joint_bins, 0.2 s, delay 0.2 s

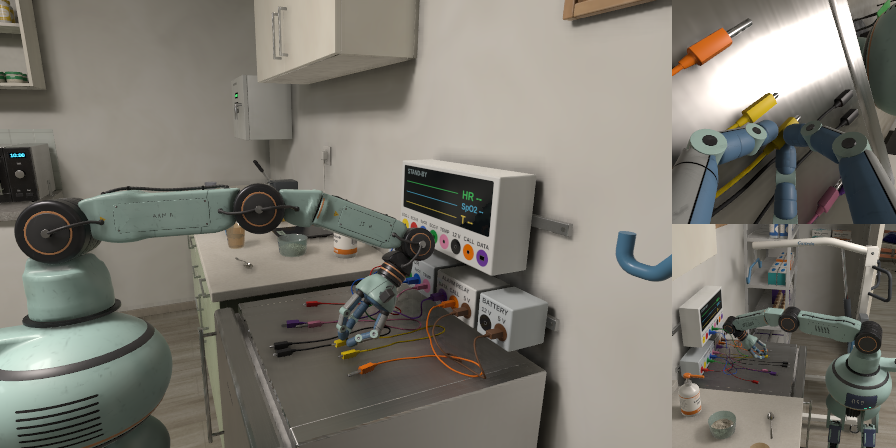R joints 102 81 32 -8 109 -142, -203 -520 31, -9 69 -72, 81 47 35, 8, tips 0 -15 146, 7 4 144, -11 8 145. Torso joints 281. Base. Camera -951 -199 483, 90 -36 -24, -37 -93 0

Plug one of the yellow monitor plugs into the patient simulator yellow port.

128 127 129 128 128 128 0 128 128 128 128 128 128 128 127 128 128 128 128 128
